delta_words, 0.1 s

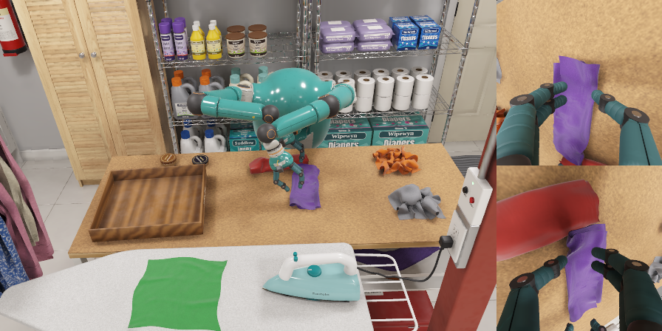R 133 1030 1466, 40 92 -3, 91 -40 -8, 35, tips 0 -27 146, 12 26 146, -12 26 147. L 114 1029 1296, 39 90 -18, -91 41 8, 36, tips 0 27 146, 12 -26 146, -12 -26 147. Base. Camera 1102, -3 58 81, 100 5 0

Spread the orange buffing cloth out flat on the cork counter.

R left 4 up 14 away 1 tipleft 4 open 1t500499500i500500500m500501500 L right 8 up 13 away 2 tipaway 2 ccw 1 tipleft 4t500499500i500500500m500500500 B500500500
